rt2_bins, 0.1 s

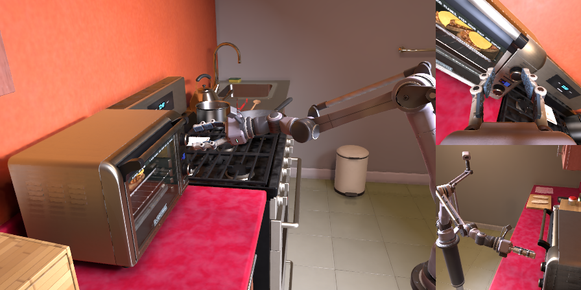R 637 -285 227, 98 0 -20, 11 -81 57, 56. Camera 375 714 587, 19 -92 -35, -98 -18 -5

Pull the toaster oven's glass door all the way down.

0 125 143 138 116 143 138 121
